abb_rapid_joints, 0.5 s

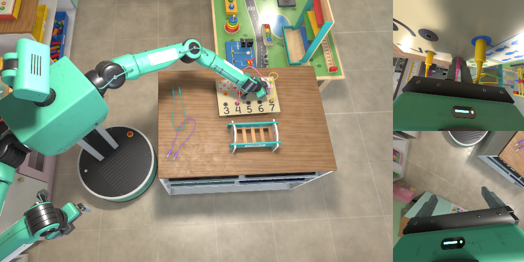R joints 97 46 -64 117 -70 115 -103, 457 -205 486, 0 0 -100, 0 100 0, 110. L joints 39 73 -68 49 46 -31 74, 501 935 61, 32 64 -70, -90 44 0, 12. Torso joints 706. Base. Camera 770 72 1491, -24 25 -94, 69 72 1
T_ROB_R: MoveAbsJ [97.2,45.5,-63.8,116.5,-70.0,115.1,-103.4], vmax, fine, tool0;
T_ROB_R: g_MoveTo 110.0;
T_ROB_L: MoveAbsJ [38.8,73.0,-68.1,48.9,46.4,-30.8,73.5], vmax, fine, tool0;
T_ROB_L: g_MoveTo 11.8;
Set_torso [706.3];
Set_base [0.0,0.0,0.0];

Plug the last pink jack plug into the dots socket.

T_ROB_R: MoveAbsJ [97.3,45.5,-63.8,116.5,-70.0,115.1,-103.3], vmax, fine, tool0;
T_ROB_L: MoveAbsJ [39.1,73.4,-67.9,49.4,47.8,-31.4,72.0], vmax, fine, tool0;
T_ROB_L: g_MoveTo 0.4;
